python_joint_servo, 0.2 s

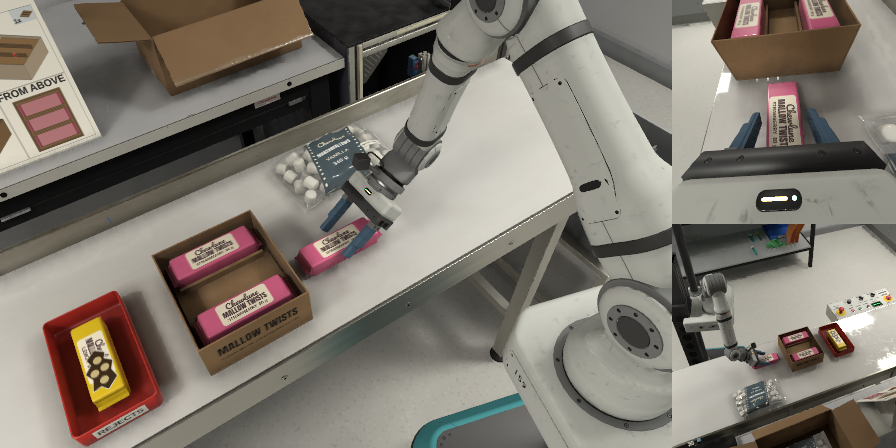R joints 75 46 116 -105 -55 -157, 345 -398 40, 76 22 -62, 27 -96 -1, 66. Torso joints 484. Base. Camera 485 198 784, -15 -64 -75, -96 28 -5
arm.servo_j([1.317, 0.798, 2.033, -1.831, -0.954, -2.748])
arm.gripper.move(0.066)
torso.move(0.484)
base.move(0.000, 0.000, 0.000)

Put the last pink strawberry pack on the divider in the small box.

arm.servo_j([1.319, 0.810, 2.031, -1.824, -0.950, -2.761])
base.move(0.000, 0.000, 0.001)
